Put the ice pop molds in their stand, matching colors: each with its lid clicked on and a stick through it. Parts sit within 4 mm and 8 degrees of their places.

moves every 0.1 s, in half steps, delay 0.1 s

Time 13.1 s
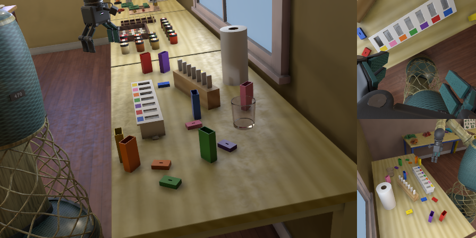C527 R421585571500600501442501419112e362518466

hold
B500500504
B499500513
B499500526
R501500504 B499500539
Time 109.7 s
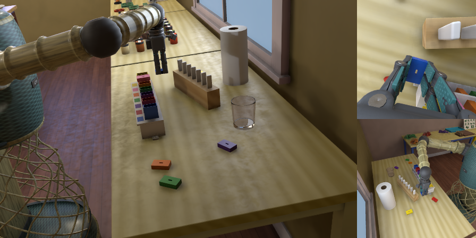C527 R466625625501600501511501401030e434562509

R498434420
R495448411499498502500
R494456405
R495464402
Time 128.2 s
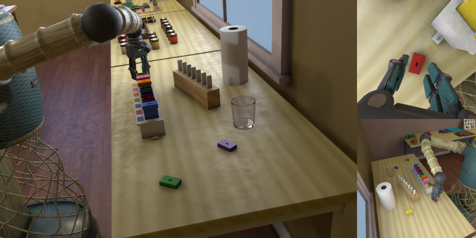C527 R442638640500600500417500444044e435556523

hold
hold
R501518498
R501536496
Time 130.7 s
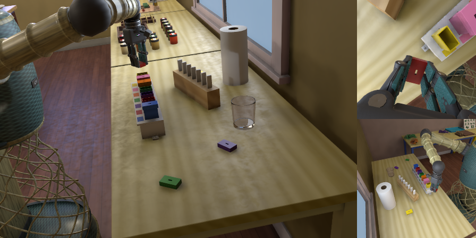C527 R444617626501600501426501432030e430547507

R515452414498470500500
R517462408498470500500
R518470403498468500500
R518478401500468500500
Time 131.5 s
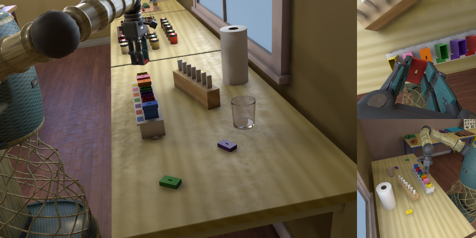C527 R452605584501600501467501406030e415552469

R517502399498468500500
R517506399498466500500
R518510401498466500500
R518516401500468500500
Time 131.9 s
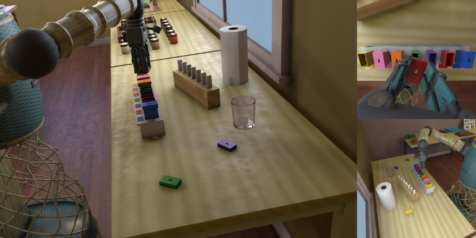C527 R456606561501600501492501400030e404557452

R516520404500468500500e452538437
R513528417498472500500e461538450
R512532436498478500500
R506528466498488500500
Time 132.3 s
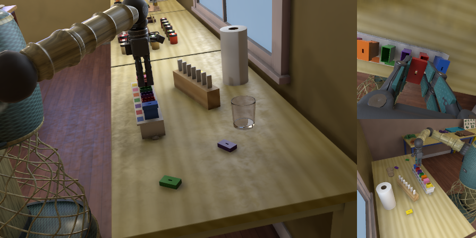C527 R459611544501600501512501401030e397564443

R502518489500496498500
R500508500
hold
hold
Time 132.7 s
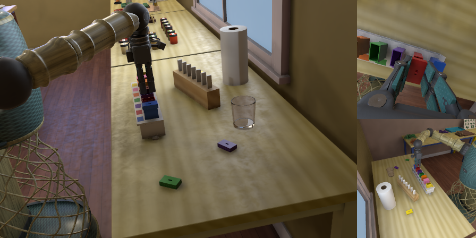C527 R459614541501600501515501401030e394566439

R497520497512500497500
R494536493521498493500
R494532491519500493500
R498520499511500495500
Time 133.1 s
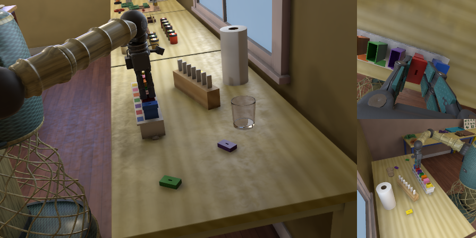C527 R458619539504599510516509402030e390570435

R501510506
R503502505
R503500505
R506500507
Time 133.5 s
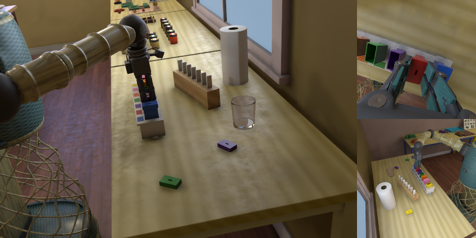C527 R459621540505599513516512402030e388572434

R504502507
R501504504496500501500
R498508500485500506500
R498510500475500508500
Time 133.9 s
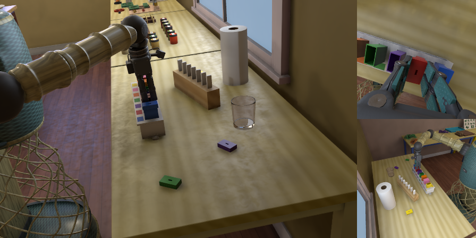C527 R459622541505599511516510402030e389572435

R499506502481500507500
R499502502
hold
hold
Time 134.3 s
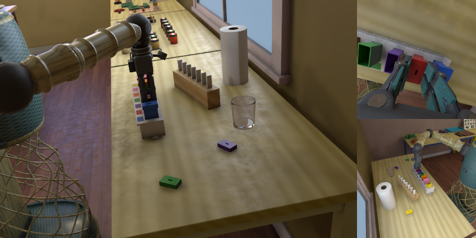C527 R459623541501600500516500401030e394569439

hold
R501510504
R500516500
R500522500
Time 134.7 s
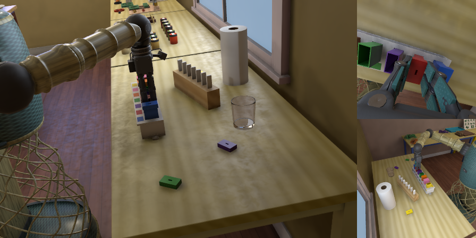C527 R459623541501600500516500401030e395569439

R500524500
hold
hold
R500514500e502514500
R500504500
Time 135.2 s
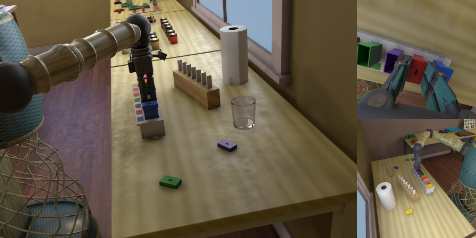C527 R459623541501600500516500401030e394569439

R500502500
hold
hold
R500502502500500500514
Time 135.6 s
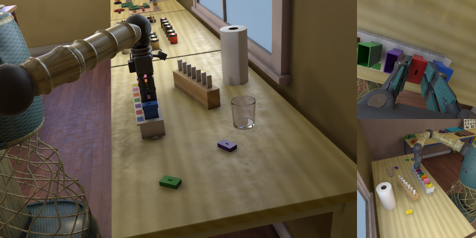C527 R459623541501600501516500401030e395570439

hold
hold
hold
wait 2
R500482500
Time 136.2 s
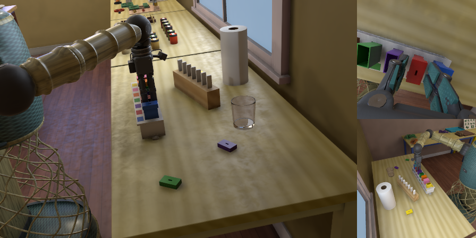C527 R459624541501600501516500401044e395570439

R503464497500502500500
R521446483500512500500
R542440468500520500500
R559458453500528500500
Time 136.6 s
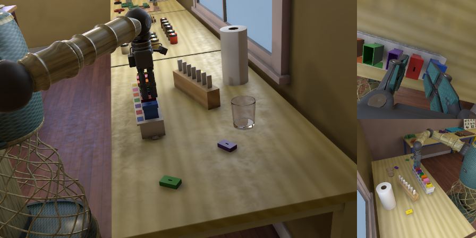C527 R463615538501600501510501401044e394566439

R569484443498534500500
R574502439498536500500
R574512441500536500500e507512503
R574520441500536500500e512516505
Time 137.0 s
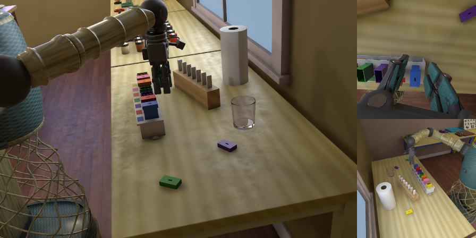C527 R478611525500600501485501401044e394566440

R574528439498538499500e512514507
R574532439498538499500
R574536441498536499500
R574540441500536498500
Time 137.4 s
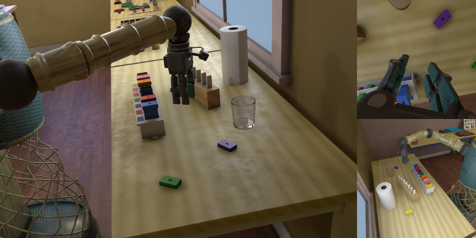C527 R494617512499600501457500410044e398569442

R574546439500536498500
R573550442498536499500
R571554444498534499500
R561556453498530499500
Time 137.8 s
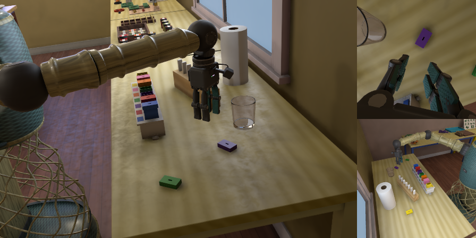C527 R509626500499600501437500422044e402571446

R547554462500524498500
R528540479499514496500
R511526493
R500512500
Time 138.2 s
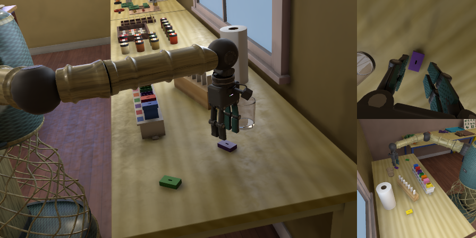C527 R519637491499600501424500435044e407576450

hold
R500500502500500500500
hold
hold
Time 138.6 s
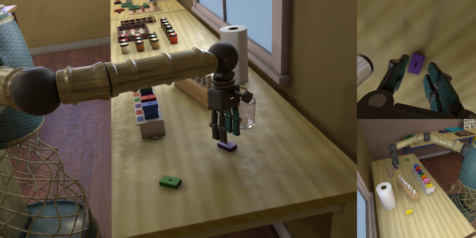C527 R519639491500600500424500435044e407576450

R500518500500500498500e499516496
R500536500
R500538500
R500528502
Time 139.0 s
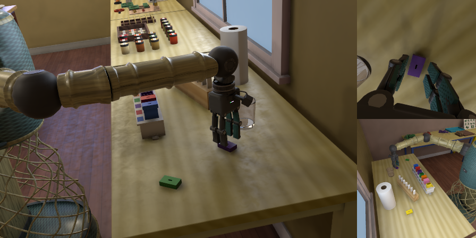C527 R519643491501600500424501435044e407579449

R500518502
R500512502
hold
hold
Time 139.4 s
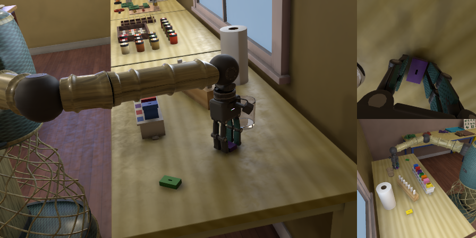C527 R520648491501600500424501435044e407581450

R499498502500500498480
hold
R500498500500500500500
hold
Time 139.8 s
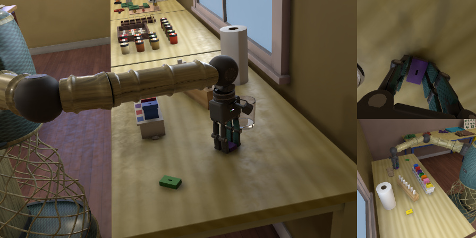C527 R520648491502600500424501435030e407581449

R499500502
hold
R498498500500500500490
R500498500
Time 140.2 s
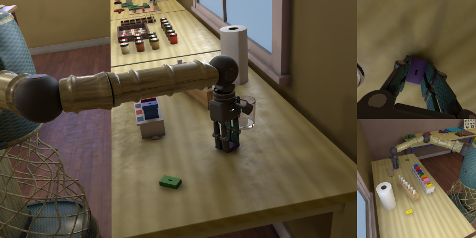C527 R520648491501600500424501435030e407581449

hold
hold
hold
R499484502
R495468505500498500500
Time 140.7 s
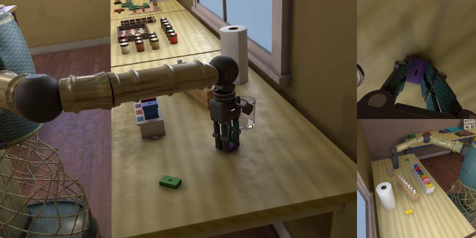C527 R520648491501600500424501435030e407581449

R482446521500492500500
R466432537500484500500
R450432551500478500500
R440442557500474502500
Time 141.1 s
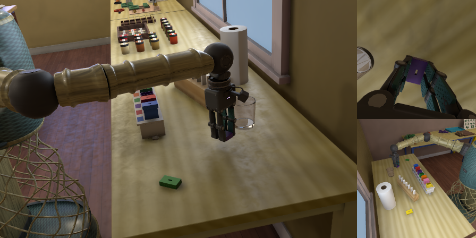C527 R516637495502600500428501430030e405576448

R437452562500472502500
R436456567500470502500e485488487
R434460567500468502500
R432464568501468504500
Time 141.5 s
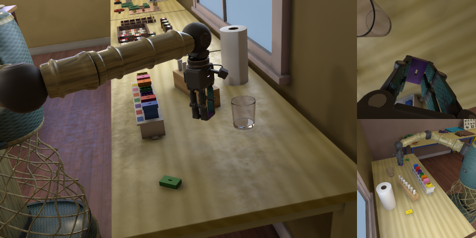C527 R502626509502600500445501417030e400571444

R430466570500468502500
R431468572500468502500
R429472572500468502500
R429474572500468502500
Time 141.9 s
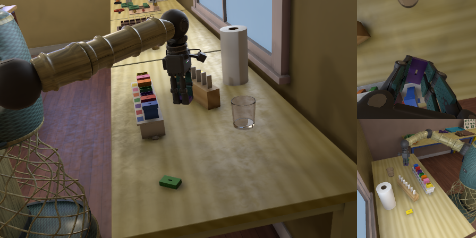C527 R487618524502600500467501406030e398568443

R429476572500468502500
R429478572500466502500e509494510
R429484572500466502500
R431490572500468502500
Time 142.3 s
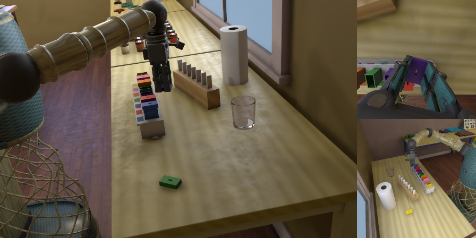C527 R472613539502600500491500400030e398565444

R437498564500472502500
R447508554500476502500
R469516532500484502500
R489518513
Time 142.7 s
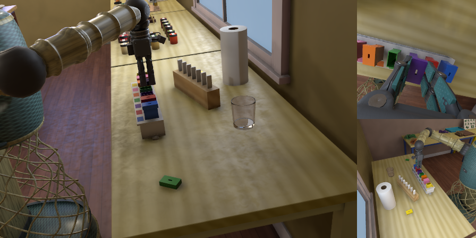C527 R457613554501600500514500401030e401563447

hold
R500502500
hold
hold
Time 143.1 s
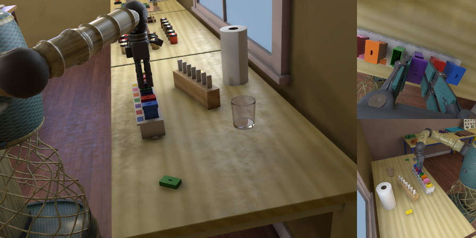C527 R456615554501600500515500401030e402564447

R499520494511500495500
R496538491523500493500
R494534491521500493500
R500520498511500495500
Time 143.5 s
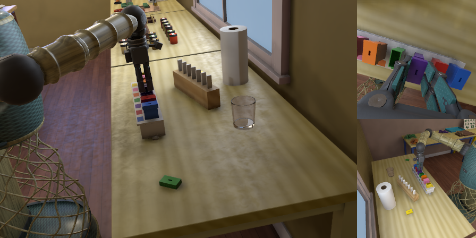C527 R456620553504599510515510402030e396569441

hold
R501502506
R503500505
R506502507
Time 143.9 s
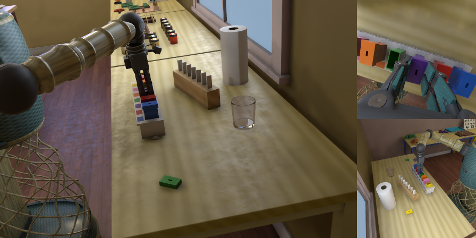C527 R456622553506599513516512402030e396570440

hold
R499504504496500501500e507506504
R498508500485500506500
R500510500476500510500
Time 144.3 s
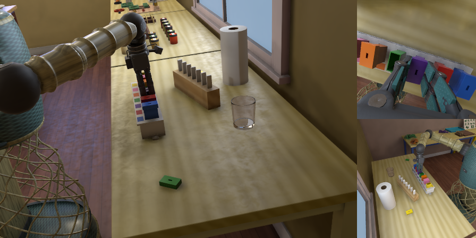C527 R457622554505599512516511402030e397571441

R500506502481500507500
hold
hold
hold
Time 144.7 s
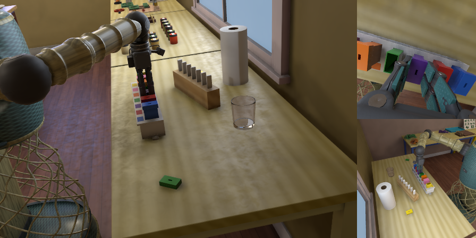C527 R457623554501600500515500401030e402568447

R500502502
hold
R498508500
R498516500
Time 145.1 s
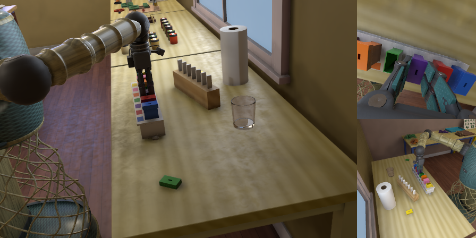C527 R457623554501600500515500401030e402568447

R498522500
R500524500
R500524500
hold
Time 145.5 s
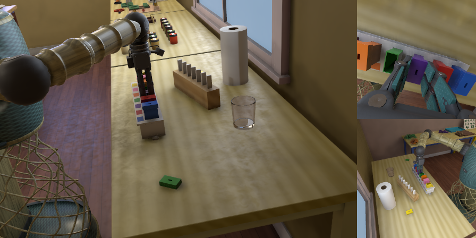C527 R457624554501600501515500401030e402568447

R500514500
R500504500
R500502500
hold
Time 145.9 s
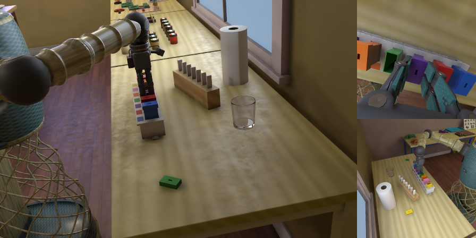C527 R457624554501600501515501401030e402568447

hold
R498502500499500502514
hold
hold
R500500502500500500500
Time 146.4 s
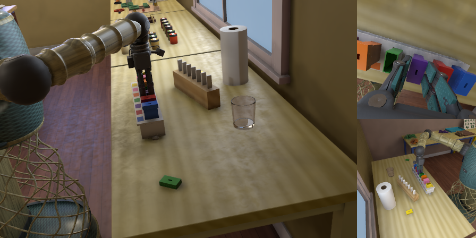C527 R457624554500600500515500401042e402568447

hold
hold
hold
R500482500
R500462498
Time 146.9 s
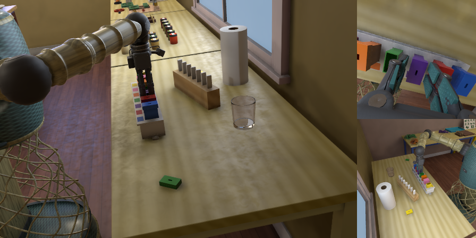C527 R457624554500600500515500401044e402567447

R502438483500502500500
R508426463500506500500e475478481
R513444433500512500500e464494468
R519470407500518500500e450506452
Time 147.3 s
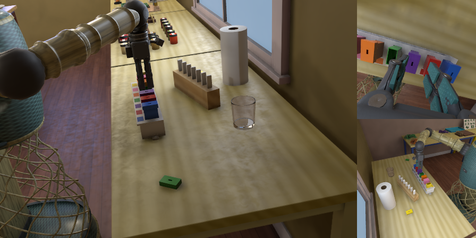C527 R457612550500600501513500401044e399563445

R520492395500520500500e445512449
R521504396498520500500e448514455
R519512397498518500500e449520457
R519516397498518500500e449524459
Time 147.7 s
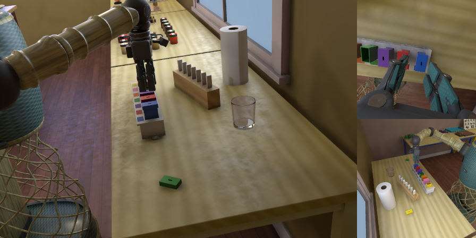C527 R462609528500600501499501400044e388566435

R518520395500520500500
R519526399500520500500
R520528401498518499500
R520530401498518499500
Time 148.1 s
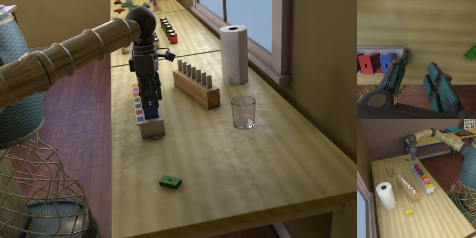C527 R467614502500600501483501402044e374572424

R520532401498518500500
R518534401498518500500e466524479
R518536403498518500500e469526481
R518538403498518499500
